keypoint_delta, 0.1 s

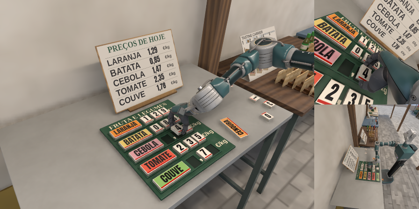R 102 608 703, -1 100 0, -62 0 78, 41, tips 15 18 124, 24 75 125, 7 75 125, -10 43 56, -22 41 51. Base. Camera 1536, 2 58 82, 100 -3 0

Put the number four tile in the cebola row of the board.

R499501500490500511509500488t501514498i499493499m500493498r500499500l500500500 B500500500
